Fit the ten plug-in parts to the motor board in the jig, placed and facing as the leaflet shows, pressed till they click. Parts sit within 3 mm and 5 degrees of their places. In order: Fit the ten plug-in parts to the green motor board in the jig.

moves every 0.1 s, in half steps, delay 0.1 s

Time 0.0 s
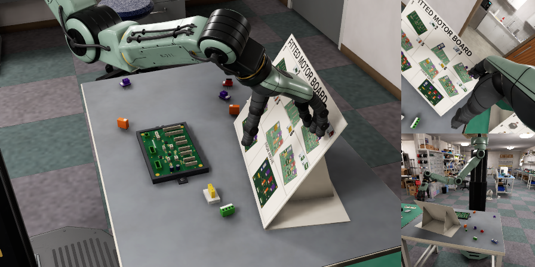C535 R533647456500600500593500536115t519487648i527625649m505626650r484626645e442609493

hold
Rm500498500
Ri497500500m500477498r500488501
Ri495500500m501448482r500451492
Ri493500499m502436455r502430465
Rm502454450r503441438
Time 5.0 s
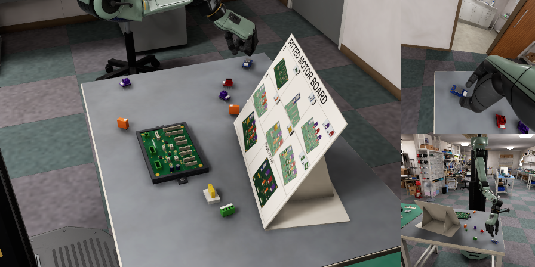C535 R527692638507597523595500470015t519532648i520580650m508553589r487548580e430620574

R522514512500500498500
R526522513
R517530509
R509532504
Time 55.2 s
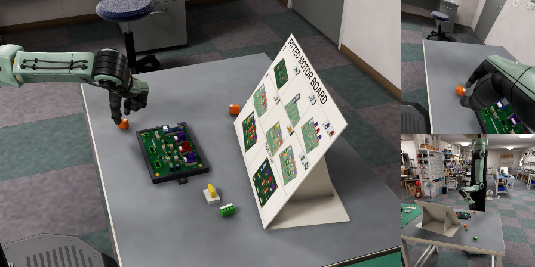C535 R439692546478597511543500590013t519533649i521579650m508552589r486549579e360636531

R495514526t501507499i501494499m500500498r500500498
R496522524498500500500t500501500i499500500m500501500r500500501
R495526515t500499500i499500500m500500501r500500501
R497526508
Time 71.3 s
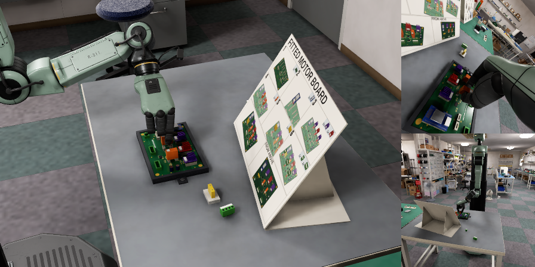C535 R470694520502600494525493404001t519542648i521570650m508554576r486551568e375655531

R500504500501504496500
R500506500
R500506500
R500508500
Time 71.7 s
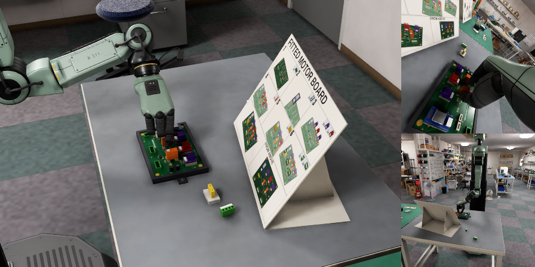C535 R470695520504600494524493403001t519542648i521570650m508554576r486551568e375655531

R500508500
hold
hold
R500510502t503515495i503485495m500500501r500500501
R500514502t504524491i504476490
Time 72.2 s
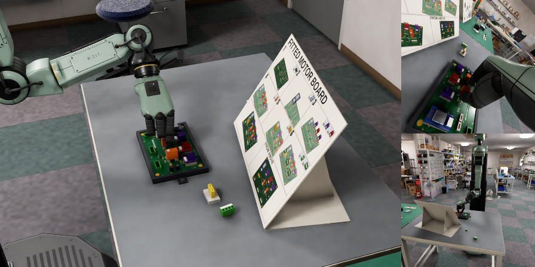C535 R470696520504600494523493403000t519542648i521570650m508554576r486551568e375655531

R498520502t505527489i505473488
R496528501r500500499
R496530501500500502500m500500499
R496528499t504526490
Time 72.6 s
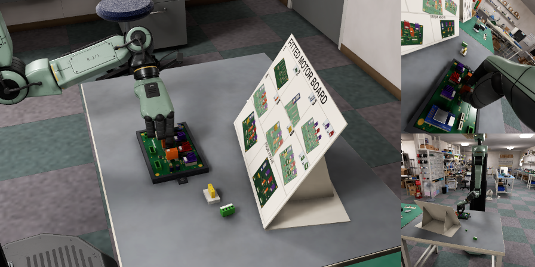C535 R470698521505600494523493403000t519544647i522570650m508554577r486551568e374655530

R498520500
R498514500
hold
hold
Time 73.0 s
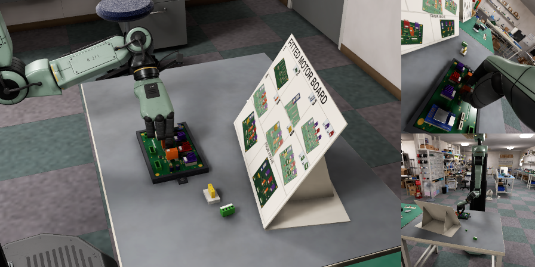C535 R470697521505600493523493403000t519544648i522570650m508554576r486551568e374655530

R498508500t503520493i504480492
R500502500t501507498i501493498
R500502500t499500500i499500500
R500498500t499500500i499500500
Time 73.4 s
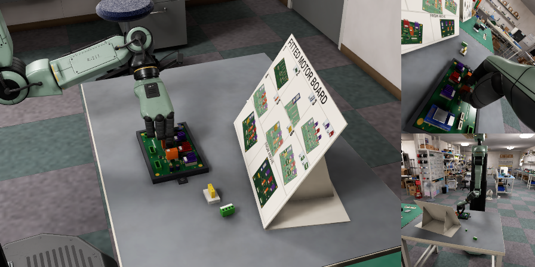C535 R470697521504600494523493403000t520543648i522571650m508554576r486551568e374655530

R501474496t500499500i500501500
R506450487
R523450461502498500500t500498499i499503499
R540468434504498503500t500494500i498507500m500500502r500499503
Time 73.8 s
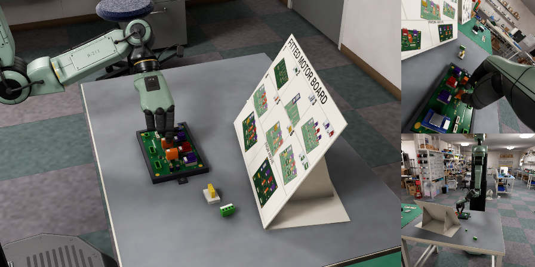C535 R471690518504600494524493403003t519541648i522572650m508554576r486551568e375655531

R551490416504498503500t500489500i498510500m500500505r500498507
R555506408504498501500t501488501i499511501m500497507r500497508
R555512406502496500500m500499508r500498508
R555510406502496500500t500495500m500501505
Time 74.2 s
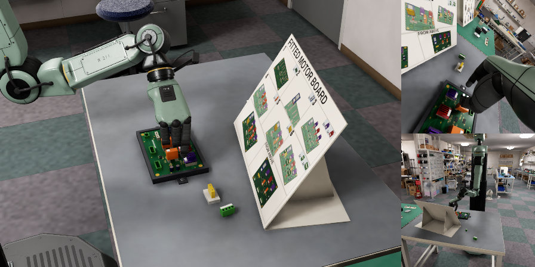C535 R482689500502600498526497403019t519529648i520584650m508552582r487549575e384654529

R552508414502498500500t500498500m500501505r500500503
R546508425502498500500m500500503
R534508443m500500503r500500501
R523506461m500500502
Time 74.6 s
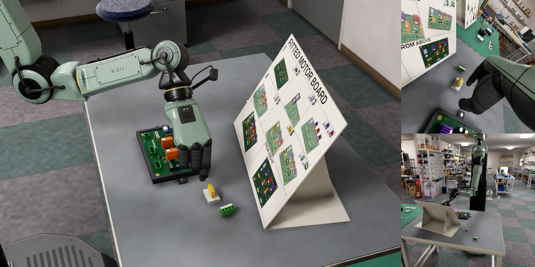C535 R492691482500600501528500404023t519526649i520586650m508552588r486548579e395651525

R511502482500500498500
hold
hold
hold
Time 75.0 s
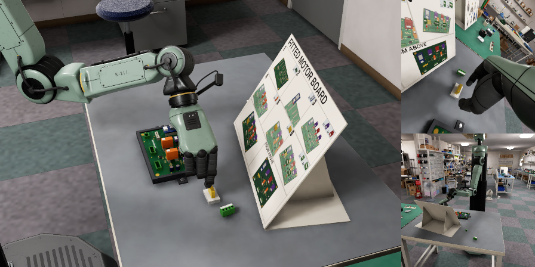C535 R495691478501600501528501404023t519526649i520586650m508552589r487548580e399650523

R512506492498500500500t500502500i499498499
R521514485498498500500
R519522485i500499500
R514526490
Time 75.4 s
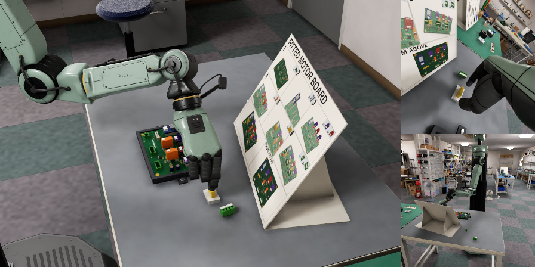C535 R497693476501600500529500404021t520528649i520584650m508552589r487548580e400650522

R505526497
R500522500
R498514500
hold
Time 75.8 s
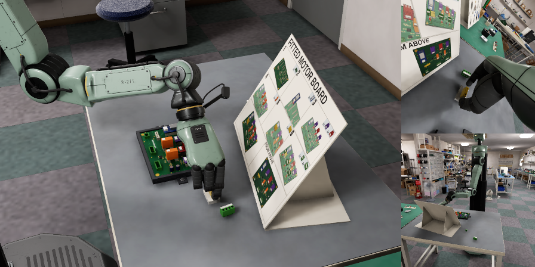C535 R499698475501600500529500404021t520528649i520585650m508552589r487548580e401649522

R500500500
hold
Rt500501500i500497500
R500502500t500504500i500494500
R500504500
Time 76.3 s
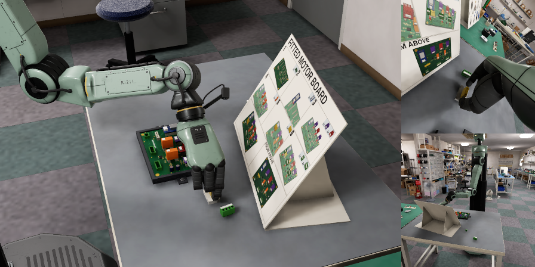C535 R499699475501600500529500404020t520529649i520583650m508552589r487548580e401649522

R500504500t500504500i501494500
Rt500504500i501494500
Rt500504500i501494500
Rt500502499i500497499
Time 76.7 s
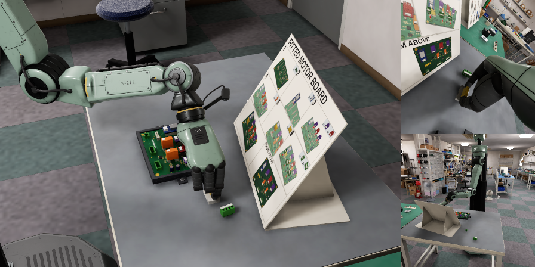C535 R499699475501600500529500404013t520532649i521577651m508552589r487548580e401649522

Rt501506498i501493497m500500497r500501497
Rt501509498i501491497m500499496r500500496
R500498500m500500496
R500486500m500500496r500500497
